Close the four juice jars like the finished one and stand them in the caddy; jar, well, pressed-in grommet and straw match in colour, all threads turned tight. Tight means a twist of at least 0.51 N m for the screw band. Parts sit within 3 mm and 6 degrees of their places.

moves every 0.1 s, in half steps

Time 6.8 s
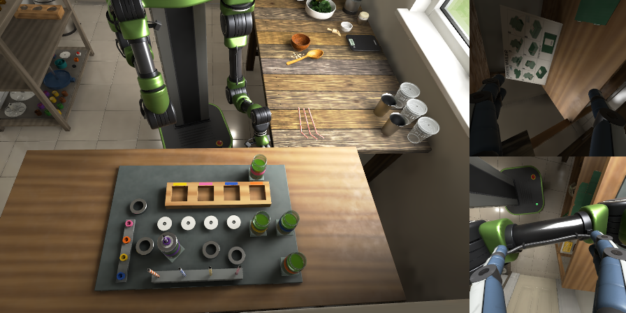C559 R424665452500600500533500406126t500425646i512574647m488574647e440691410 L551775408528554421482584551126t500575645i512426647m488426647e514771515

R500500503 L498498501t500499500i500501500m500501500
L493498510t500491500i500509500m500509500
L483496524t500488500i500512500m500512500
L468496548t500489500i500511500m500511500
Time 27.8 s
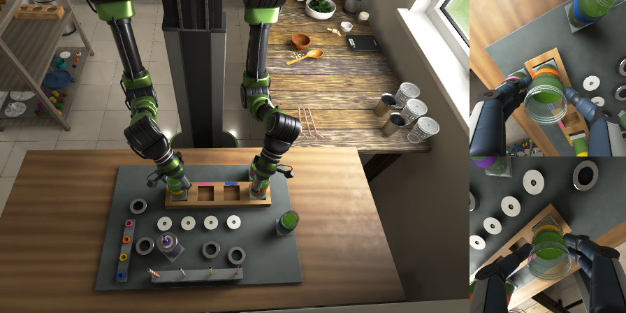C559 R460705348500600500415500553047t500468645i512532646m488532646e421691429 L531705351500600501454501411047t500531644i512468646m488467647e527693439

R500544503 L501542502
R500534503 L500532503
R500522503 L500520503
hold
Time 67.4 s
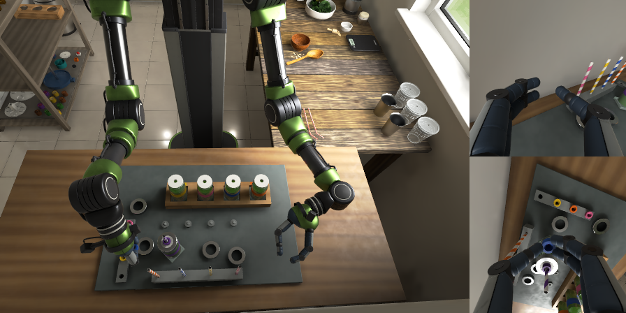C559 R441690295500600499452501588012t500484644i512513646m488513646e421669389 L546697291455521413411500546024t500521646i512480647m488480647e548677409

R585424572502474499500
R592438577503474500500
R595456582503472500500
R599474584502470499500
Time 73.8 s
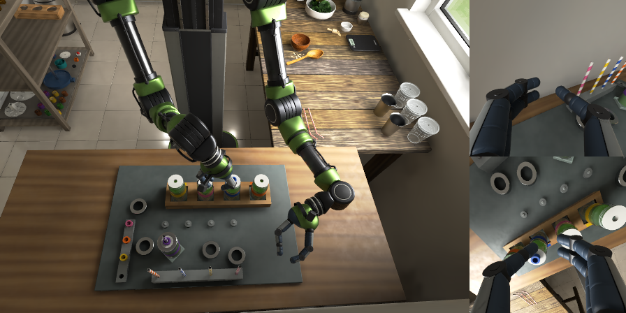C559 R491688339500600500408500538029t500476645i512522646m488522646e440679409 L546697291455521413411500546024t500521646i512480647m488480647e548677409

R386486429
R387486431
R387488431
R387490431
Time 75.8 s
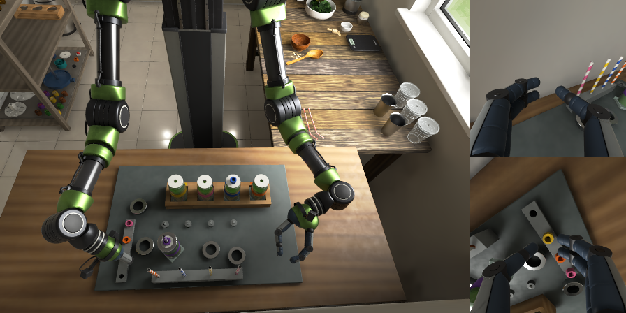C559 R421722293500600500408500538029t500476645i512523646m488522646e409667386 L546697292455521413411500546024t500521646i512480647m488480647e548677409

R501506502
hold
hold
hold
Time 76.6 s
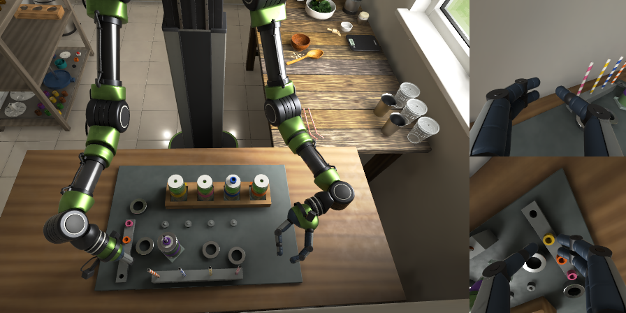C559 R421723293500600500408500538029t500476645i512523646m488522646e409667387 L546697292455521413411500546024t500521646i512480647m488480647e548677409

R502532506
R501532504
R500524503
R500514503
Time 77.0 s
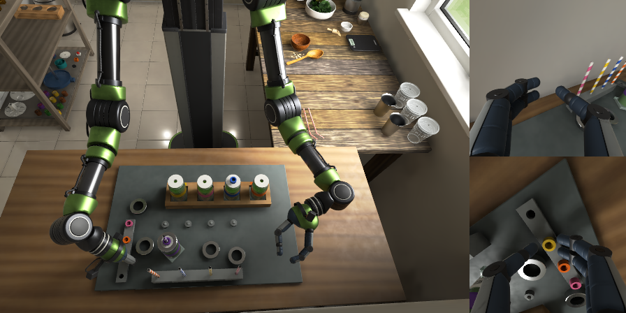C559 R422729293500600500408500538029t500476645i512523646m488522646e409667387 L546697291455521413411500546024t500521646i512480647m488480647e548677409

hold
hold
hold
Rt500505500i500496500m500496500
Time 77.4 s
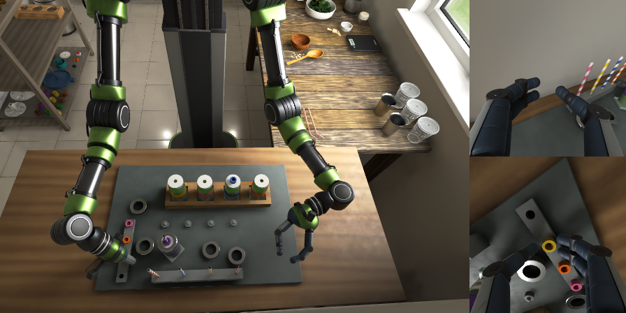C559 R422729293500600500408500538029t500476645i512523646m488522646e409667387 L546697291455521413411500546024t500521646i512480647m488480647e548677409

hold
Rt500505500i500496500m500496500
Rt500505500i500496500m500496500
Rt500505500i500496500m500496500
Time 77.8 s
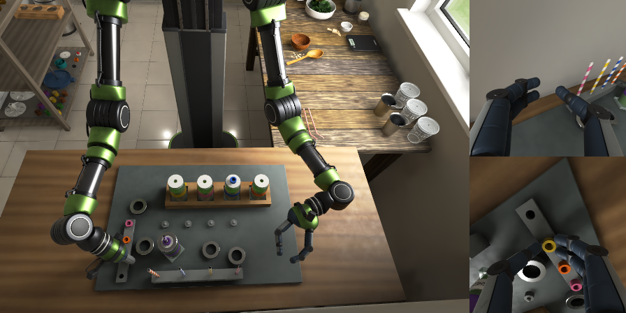C559 R422729293500600500408500538018t500482645i512518646m488518646e409667387 L546697291455521413411500546024t500521646i512480647m488480647e548677409

Rt500505500i500496500m500496500
Rt500505500i500496500m500496500
Rt500499500i500499500m500501500
Rt500505498i500497499m500497499
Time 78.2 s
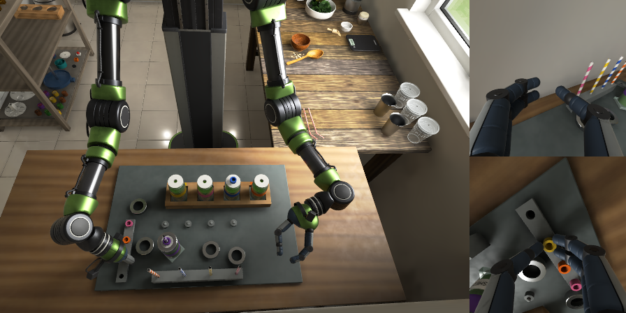C559 R422729293500600500408500538015t500484646i512516647m488516647e409667387 L546697292455521413411500546024t500521646i512480647m488480647e548677409

Rt500509495i500493497m500493497
Rt500514494i500491496m500490496
Rt500512495
R500494503i500491497
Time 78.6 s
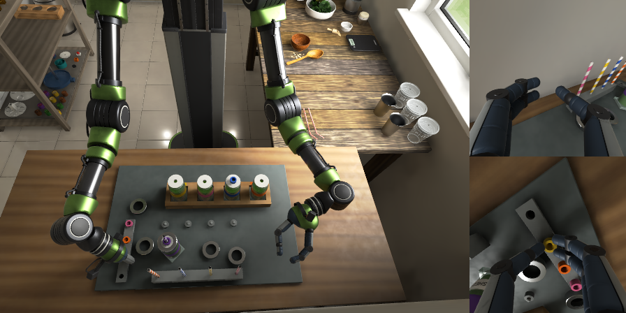C559 R422729293500600500408500538012t500487644i512515646m488515646e409667387 L546697291455521413411500546024t500521646i512480647m488480647e548677409

R500486503
R501468504
R504446509
R516428526
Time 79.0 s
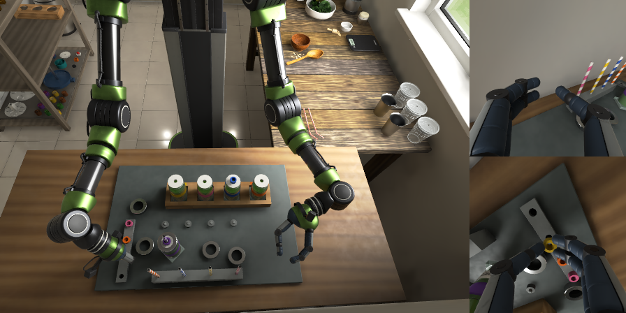C559 R422723294500600500408500538012t500487644i512515646m488515646e410667387 L546697291455521413411500546024t500521646i512480647m488480647e548677409

R532420548
R547420570
R555428584
R559434590
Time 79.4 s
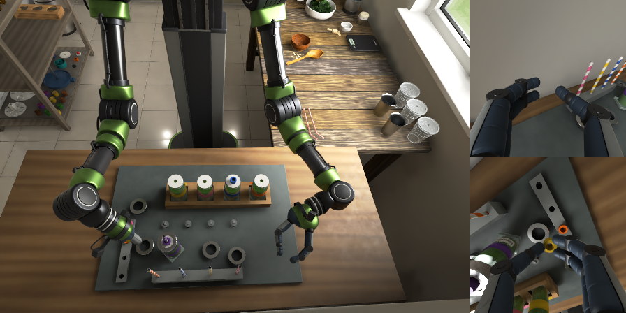C559 R431709306500600499408500538012t500487644i512515646m488515646e413675396 L546697292455521413411500546024t500521646i512480647m488480647e548677409

R561438592
R563440592
R563442592
R563446595
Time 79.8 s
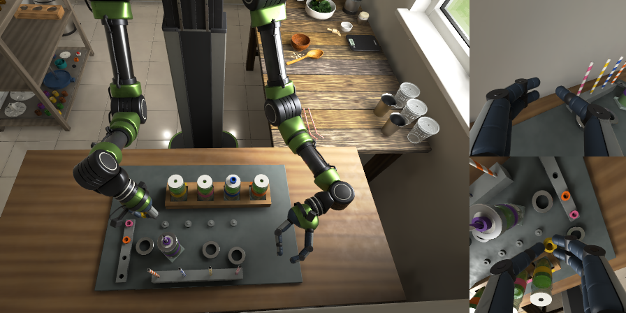C559 R440700320500600499408500538012t500487644i512515646m488515646e417681405 L546697291455521413411500546024t500521646i512480647m488480647e548677409

R564452597
R565460598
R567470597
R560482587
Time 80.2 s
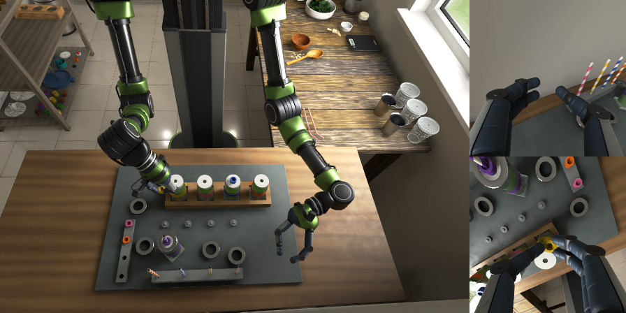C559 R454692339500600499408500538012t500487644i512515646m488515646e421686414 L546697292455521413411500546024t500521646i512480647m488480647e548677409

R548492571
R532500551
R519506533
R510506520
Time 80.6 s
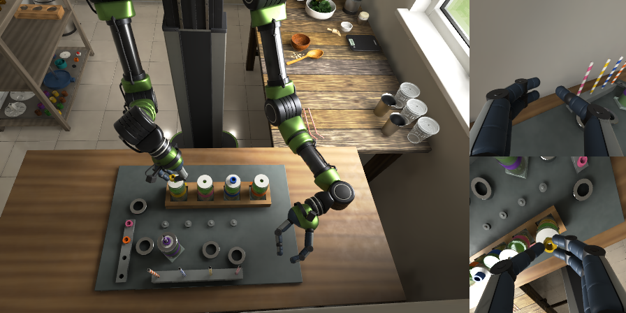C559 R460692348500600500408500538012t500487644i512515646m488515646e423688420 L546697292455521413411500546024t500521646i512480647m488480647e548677409

R505506511
R501504504t500510496i500490496
hold
hold
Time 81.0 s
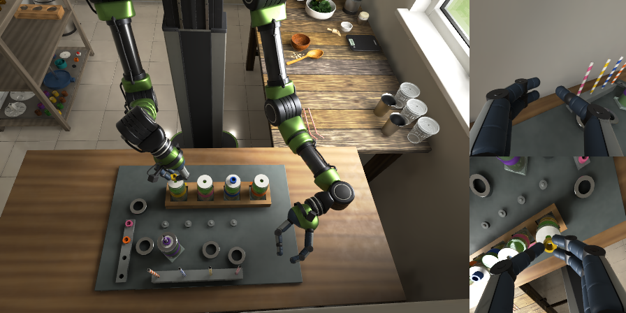C559 R460693349500600500408500538011t500487644i512515646m488515646e423689421 L546697291455521413411500546024t500521646i512480647m488480647e548677409

hold
R500508500
R502518499
R500526500
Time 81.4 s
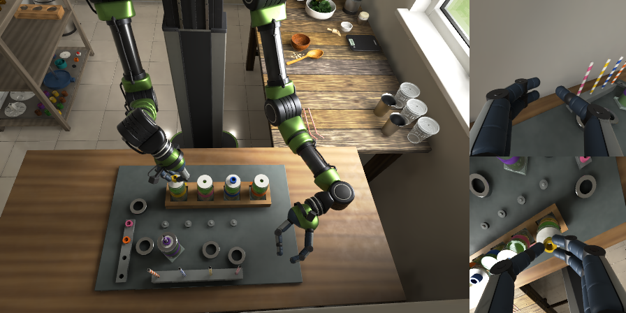C559 R461695348500600500408500538011t500487644i512515646m488515646e423689422 L546697292455521413411500546024t500521646i512480647m488480647e548677409

R498526501
R500520503
R500512503t500507498i500493498m500493498
Rt500502499i500498499m500498499
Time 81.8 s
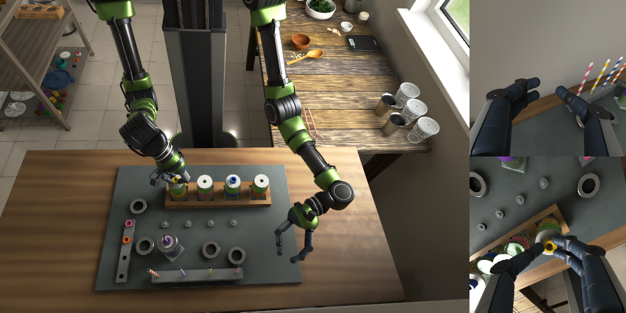C559 R461698348500600500408500538012t500486645i512515646m488515646e422690424 L546697292455521413411500546024t500521646i512480647m488480647e548677409

R497502502t500499500i500501500m500501500
R498500501t500498500i500502500m500503500
R498498501t500497500i500504500m500504500
R498488501i500503500
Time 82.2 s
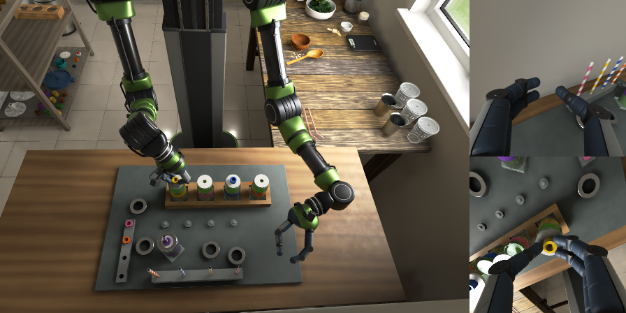C559 R461698348500600500408500538017t500483645i512518646m488518646e422690424 L546697291455521413411500546024t500521646i512480647m488480647e548677409

R498478504t500503501i500502501m500497501
R498476504t500503501i500502501m500493501
R497482502t500504501m500491501
Rt500504500m500495500
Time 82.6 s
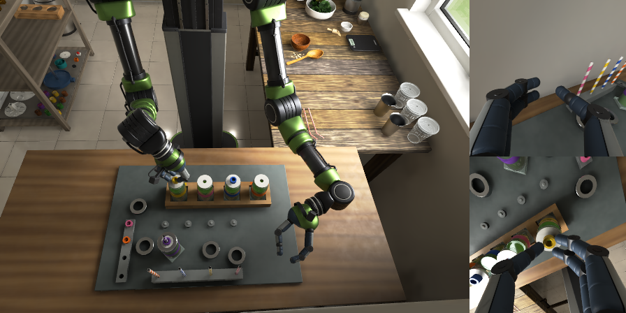C559 R461695348500600500408500538013t500486646i512520647m488513647e423689422 L546697292455521413411500546024t500521646i512480647m488480647e548677409

R497494502t500503499i500497499m500498499
Rt500508497i500492498m500496498
R497500502t500501500i500495500m500499500
R498502501i500496501
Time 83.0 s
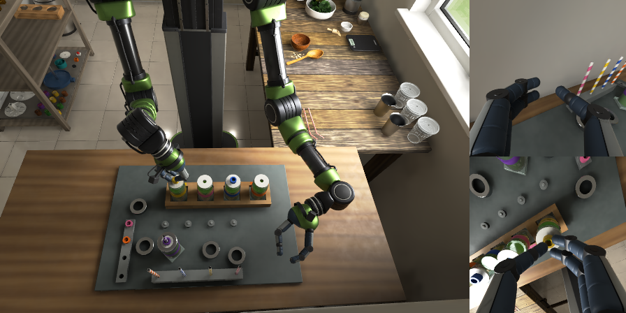C559 R460694348500600500408500538004t500491644i512515646m488510646e423689422 L546697292455521413411500546024t500521646i512480647m488480647e548677409

R498504501i500497501
Ri500496500
R500504503t500499500
R498510504
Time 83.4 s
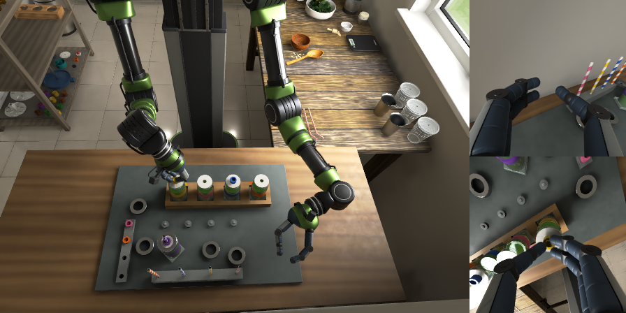C559 R461695348500600500408500538005t500489645i512511646m488511647e423689422 L546697291455521413411500546024t500521646i512480647m488480647e548677409

R497518502
R497524502
R498528501
R500528500
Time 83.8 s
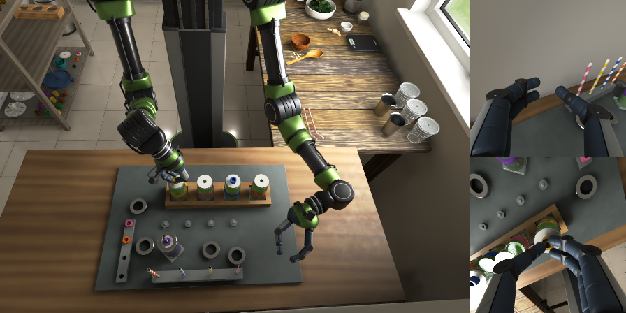C559 R460696348500600499408500538004t500488645i512509645m488509645e423689423 L546696292455521413411500546024t500521646i512480647m488480647e548677409

R500528500i500501502m500502502
Ri500501503
Rm500503503
hold
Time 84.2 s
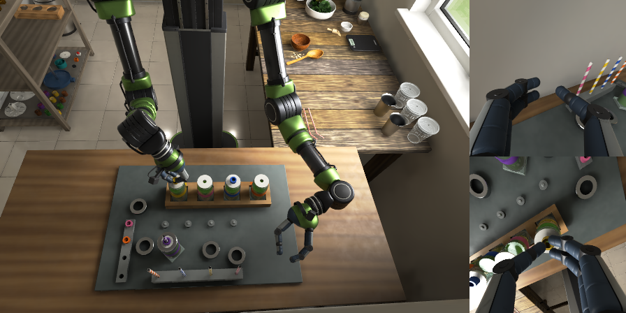C559 R460696348500600499408500538004t500488645i512509645m488509645e423689423 L546697292455521413411500546024t500521646i512480647m488480647e548677409

R501528502m500503504
Ri500502504m500504504
R501526502t500495501i500508504m500510504
R501512502t500486500i500518503m500520503
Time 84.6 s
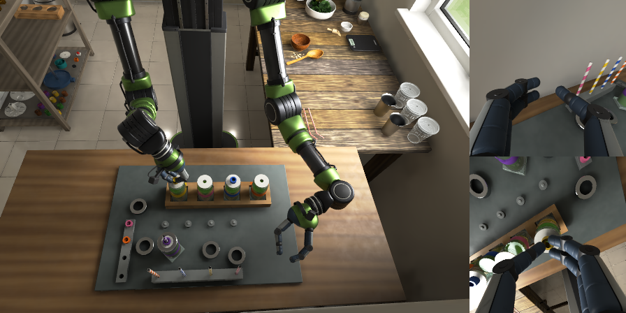C559 R460696348500600499408500538006t500486646i512510646m488509646e423689423 L546697292455521413411500546024t500521646i512480647m488480647e548677409

R501494502t500484500i500521503m500523503
R500478503t500491500i500522503m500524503
R494466502499498498500t500498500i500518502m500520502
R482470496i500504500m500504500
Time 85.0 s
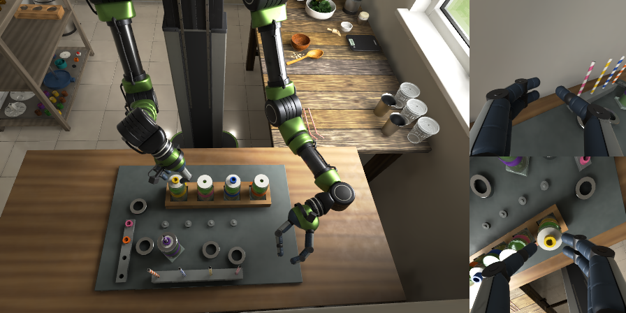C559 R460692347500600500407500538040t500475646i512531649m488533648e423689421 L546697291455521413411500546024t500521646i512480647m488480647e548677409

R464484484499498498500i500495499m500494499
R440506464500496500500i500492498m500490498
R417524446500494500500
R404538434500494500500i500496499
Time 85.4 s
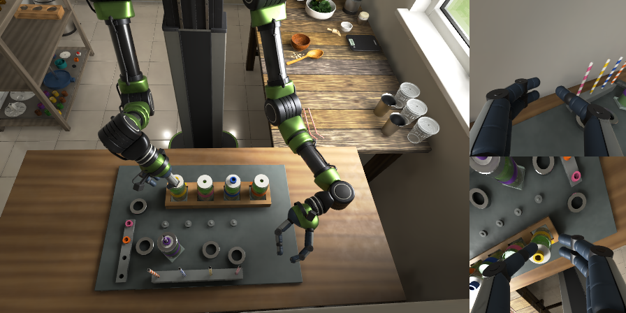C559 R450694341500600500406500535032t500476646i512524647m488524647e421687417 L546697292455521413411500546024t500521646i512480647m488480647e548677409

R398550433500494500500
R399558434500494500500
R403564439498494501500
R407572441498494501500
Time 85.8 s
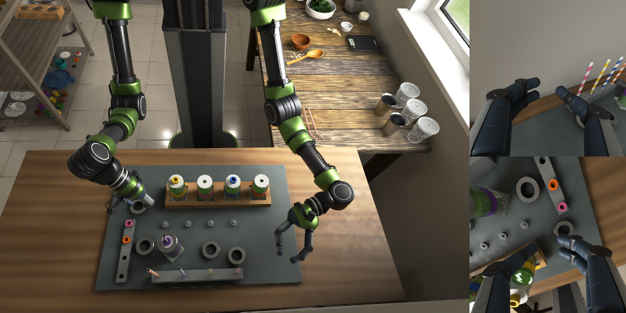C559 R434703330500600500405500532031t500476646i512523647m488524646e414686413 L546697291455521413411500546024t500521646i512480647m488480647e548677409

R414578446
R434576456498496501500
R456572473
R479556488
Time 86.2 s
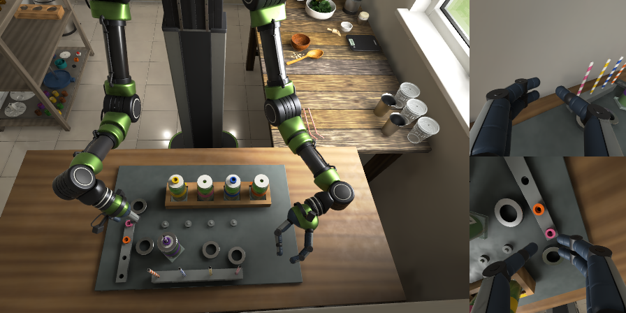C559 R421718321500600500404500529030t500476646i512523647m488524646e410684410 L546697291455521413411500546024t500521646i512480647m488480647e548677409

R490538497
R498520501
R500512503
hold
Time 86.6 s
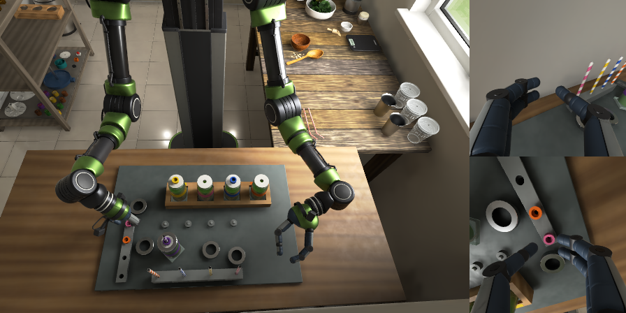C559 R420722320500600500404500529030t500476646i512523647m488524646e410684410 L546697292455521413411500546024t500521646i512480647m488480647e548677409

hold
hold
R500510503
R500524503502500499500
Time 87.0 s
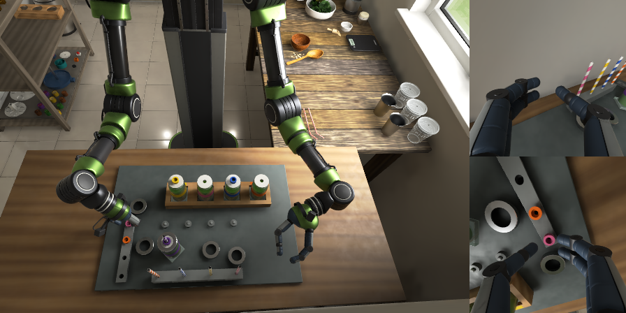C559 R420723320500600500404500529030t500476646i512523647m488524646e410684411 L546697291455521413411500546024t500521646i512480647m488480647e548677409

R500534503
R500532503
R500524503
R500514503
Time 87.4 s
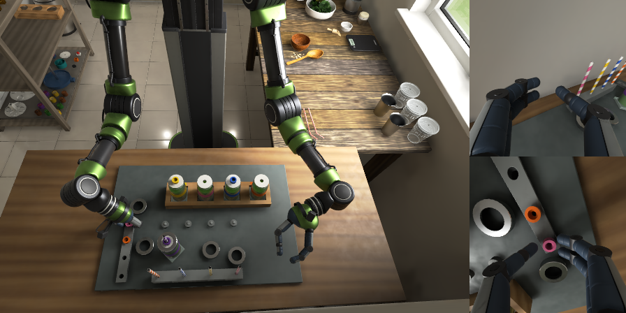C559 R420729321500600500404500529030t500476646i512523647m488524646e410685411 L546697291455521413411500546024t500521646i512480647m488480647e548677409

hold
hold
hold
Rt500505500i500495500m500495500
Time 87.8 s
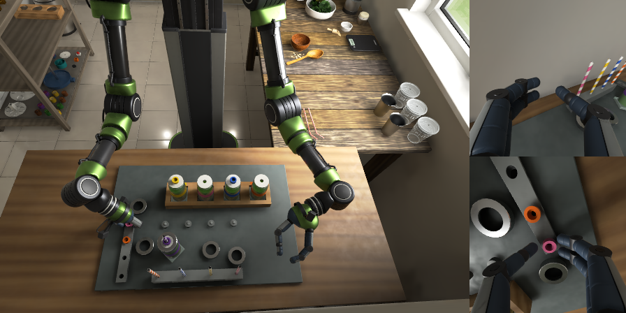C559 R420729321500600500404500529030t500476646i512523647m488523646e410685411 L546697292455521413411500546024t500521646i512480647m488480647e548677409

hold
Rt500505500i500495500
Rt500505500i500495500m500495500
Rt500505500i500495500m500495500
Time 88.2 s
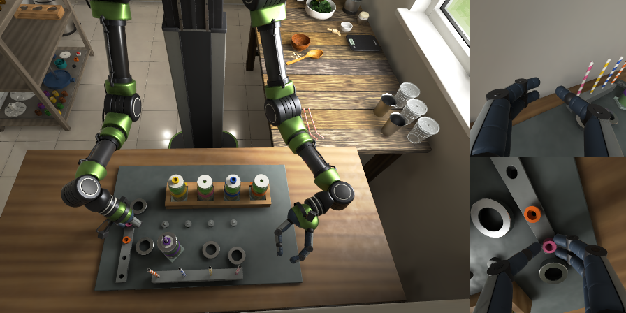C559 R420729321500600500404500529018t500482646i512517647m488518646e410685411 L546697291455521413411500546024t500521646i512480647m488480647e548677409

Rt500505500i500495500
Rt500505500i500495500m500495500
Rt500502500i500499500m500499500
Rt500506497i500496498m500496498
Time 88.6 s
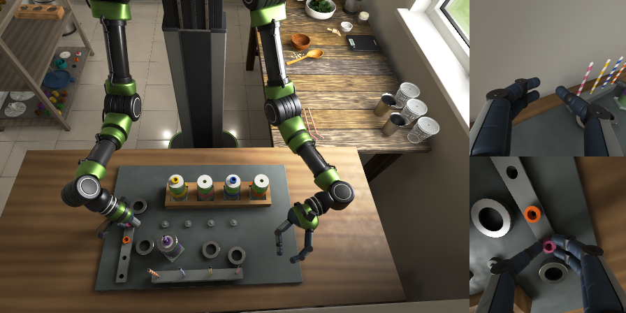C559 R420729321500600500404500529014t500484646i512515647m488516647e410685411 L546697292455521413411500546024t500521646i512480647m488480647e548677409

Rt500511495i500492497m500492497
Rt500513494i500490496m500490496
Ri500490496
R498494501i500489496m500489496
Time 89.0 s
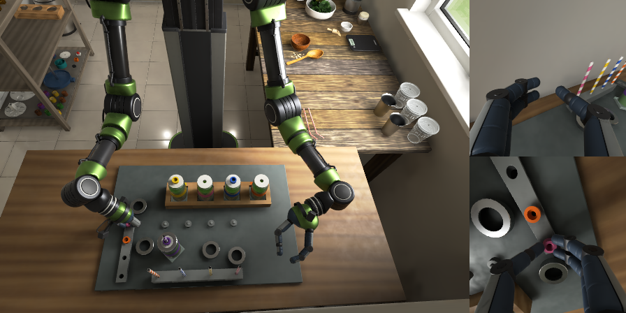C559 R420729321500600500404500529011t500486645i512514647m488515646e410685411 L546697291455521413411500546024t500521646i512480647m488480647e548677409

R498484501
R502466503
R511442509
R529424516
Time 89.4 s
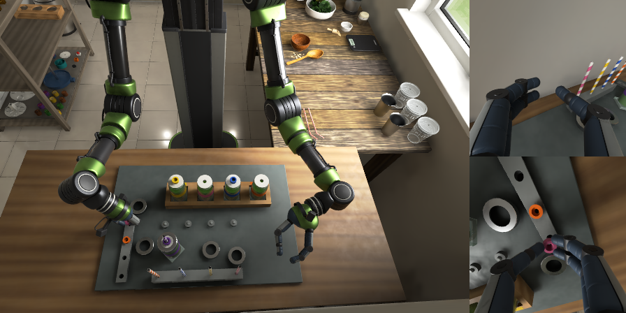C559 R421724321500600500404500529011t500486645i512514647m488515646e410685411 L546697291455521413411500546024t500521646i512480647m488480647e548677409

R552410524
R572410535
R585414540
R592420543
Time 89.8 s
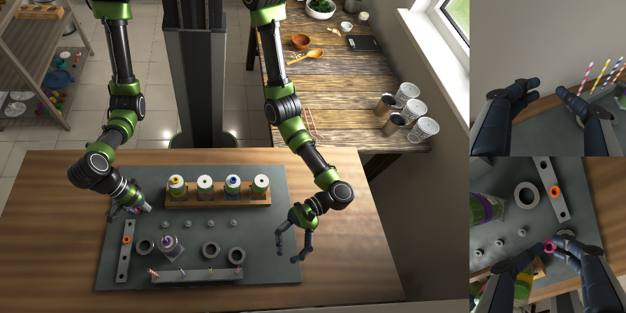C559 R434707327500600500404500529011t500486645i512514647m488515646e414685412 L546697292455521413411500546024t500521646i512480647m488480647e548677409

R596424545
R599428545
R600434547
R604444549
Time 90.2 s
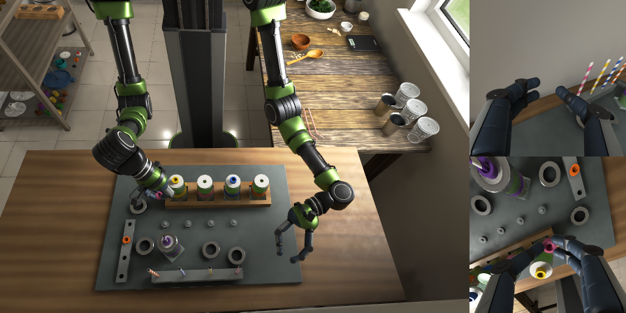C559 R452694335500600500404500530011t500486645i512514647m488515646e420685412 L546697291455521413411500546024t500521646i512480647m488480647e548677409

R609456550
R612472553
R613486552
R602498550
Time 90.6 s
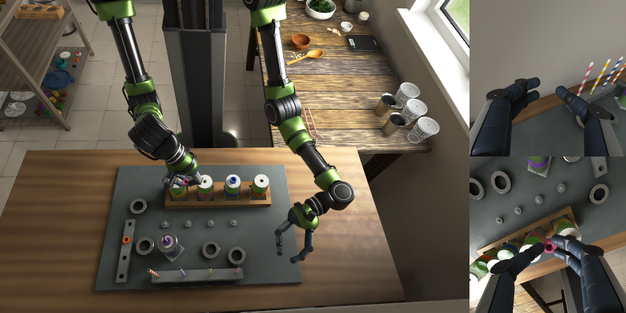C559 R473690344500600500404500530011t500486645i512514647m488515646e428684413 L546697292455521413411500546024t500521646i512480647m488480647e548677409

R583506541
R558510530
R536510519
R517510510
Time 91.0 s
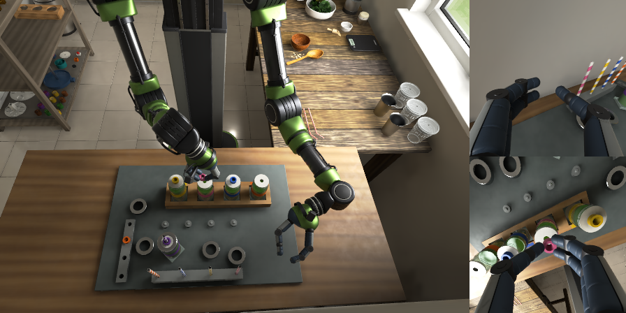C559 R483691349500600500404500530011t500486645i512514647m488515646e433685416 L546697292455521413411500546024t500521646i512480647m488480647e548677409

R506508505
R501506502499500498500
hold
hold
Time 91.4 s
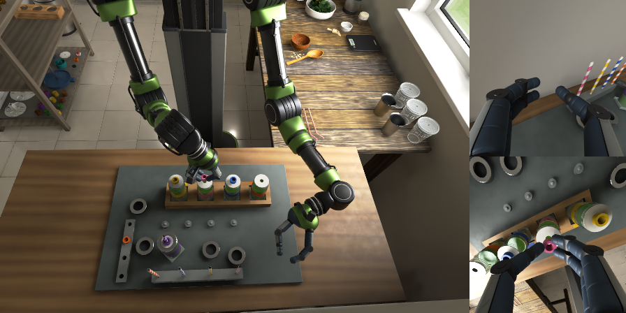C559 R484693349500600500404500530011t500486645i512514647m488515646e433685417 L546697291455521413411500546024t500521646i512480647m488480647e548677409

hold
R501508502503500505500
R503518500504500509500
R503526500
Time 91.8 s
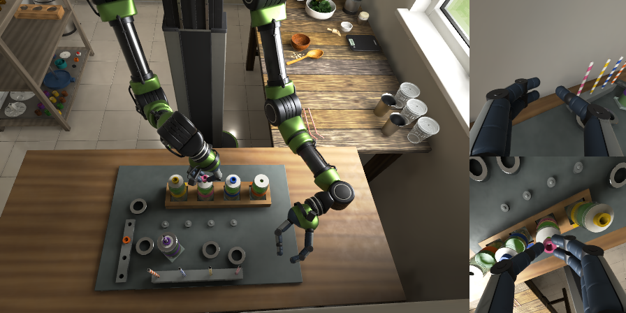C559 R484695349497600502405496530011t500486645i512514647m488515646e434685417 L546697292455521413411500546024t500521646i512480647m488480647e548677409

R501528502501500504500
R500522503
R498512504t500508497i500491497m500492497
Rt500502499i500497499m500497499
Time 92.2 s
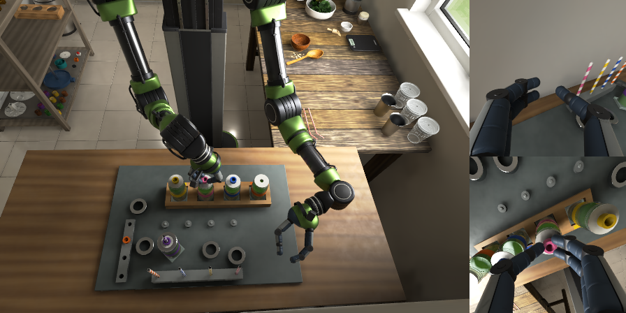C559 R485697349496600501405496530011t500487644i512514647m488515646e434685417 L546697292455521413411500546024t500521646i512480647m488480647e548677409

R498508501t500499500i500501500m500501500
R498506501t500497500i500502500m500502500
R498500501t500496501i500503500m500503500
R498486504499500498500t500496500i500504500m500504500
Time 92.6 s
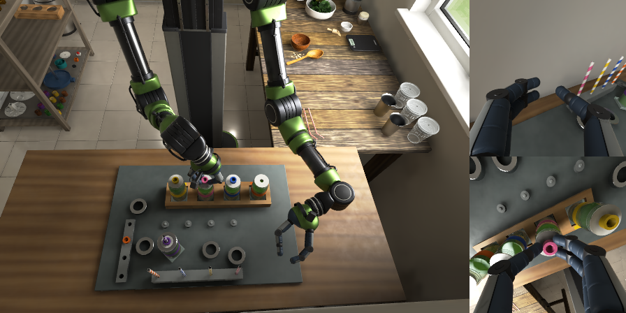C559 R485698348496600502405495530017t500483645i512517647m488518647e433685418 L546697291455521413411500546024t500521646i512480647m488480647e548677409

R498476504498500494500t500498501i500499500m500496500
R495476503497500492500i500499500
R497482502497500492500t500499501i500499500m500495500
R497490502t500499500m500495500
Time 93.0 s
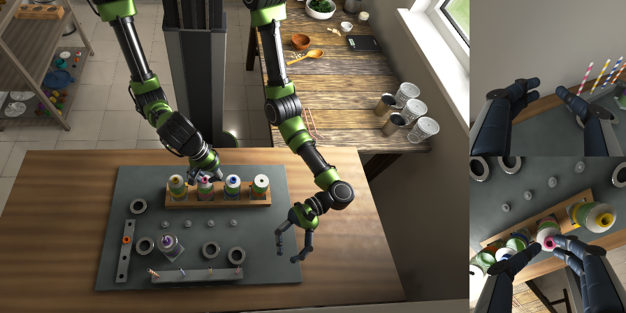C559 R485694349500600500404500530017t500481646i512517647m488515647e433685417 L546697292455521413411500546024t500521646i512480647m488480647e548677409

R498494501t500502499i500498499m500498499
Rt500508497i500494498m500495498
R497500502t500505500i500495500m500497500
R497502502
